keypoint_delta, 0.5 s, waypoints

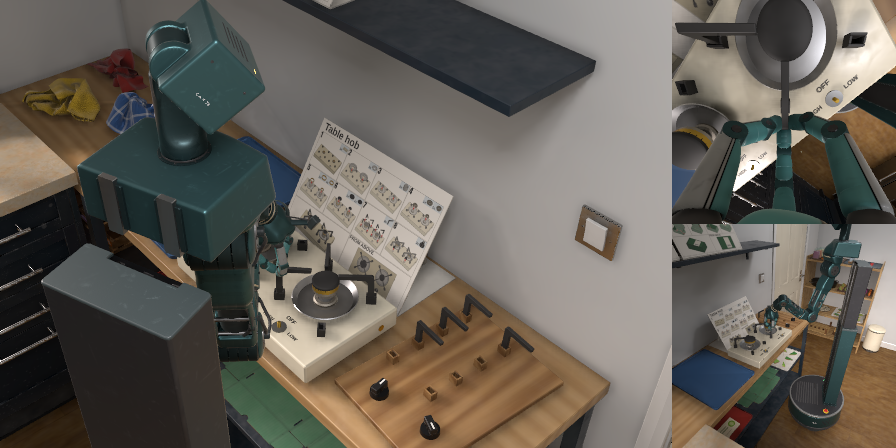R -126 1190 1324, 9 100 0, -56 5 -83, 4, tips 0 -9 151, 11 6 151, -8 4 151. Base. Camera 1343, 0 63 78, 100 0 0

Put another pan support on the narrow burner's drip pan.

R499513500498501496503500503t501517490i482483485m514491490 B500500500
